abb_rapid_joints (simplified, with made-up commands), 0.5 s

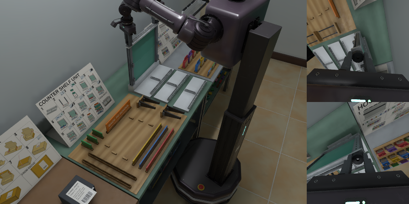R joints 103 6 -123 41 -78 32 136, 650 -150 367, 0 0 -100, -18 -98 0, 27. L joints 115 20 -129 77 -66 30 -138, 582 165 366, 0 0 -100, 97 -23 0, 28. Torso joints 889. Base. Camera -409 1045 1137, 49 -54 -69, -74 -67 0
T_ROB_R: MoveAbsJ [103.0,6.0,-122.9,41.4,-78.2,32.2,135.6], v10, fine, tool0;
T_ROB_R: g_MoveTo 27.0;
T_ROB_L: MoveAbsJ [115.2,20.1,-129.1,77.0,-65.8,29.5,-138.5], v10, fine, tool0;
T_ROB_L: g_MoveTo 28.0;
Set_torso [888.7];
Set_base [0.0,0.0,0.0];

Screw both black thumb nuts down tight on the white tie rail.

T_ROB_R: MoveAbsJ [101.5,6.9,-117.9,40.2,-80.7,27.8,150.8], v40, fine, tool0;
T_ROB_R: g_MoveTo 0.0;
T_ROB_L: MoveAbsJ [116.6,19.1,-131.9,77.4,-63.2,31.5,-154.7], v30, fine, tool0;
T_ROB_L: g_MoveTo 0.5;
Set_base [0.0,0.2,0.0];
